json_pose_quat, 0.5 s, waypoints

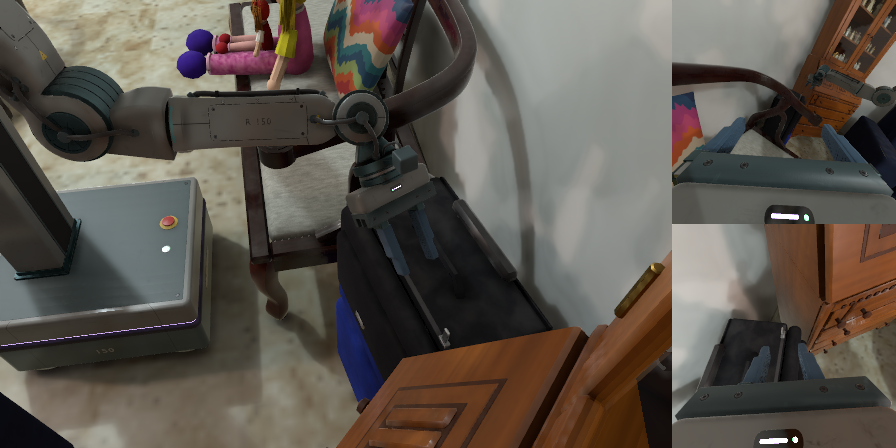R 693 -486 729, 29 -62 -72, -91 -42 0, 40. L 552 350 819, 40 -90 -15, -85 -43 30, 110. Camera 536 -885 1311, 7 63 -77, 99 -13 -2
{"right": {"position": [0.693, -0.486, 0.729], "rotation": [0.199, 0.783, -0.499, 0.313], "gripper": 0.040}, "left": {"position": [0.552, 0.350, 0.819], "rotation": [0.434, 0.692, -0.310, 0.486], "gripper": 0.110}}

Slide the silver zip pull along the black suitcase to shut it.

{"right": {"position": [0.711, -0.507, 0.698], "rotation": [0.185, 0.786, -0.519, 0.280]}, "left": {"position": [0.551, 0.350, 0.820], "rotation": [0.433, 0.692, -0.310, 0.487]}}
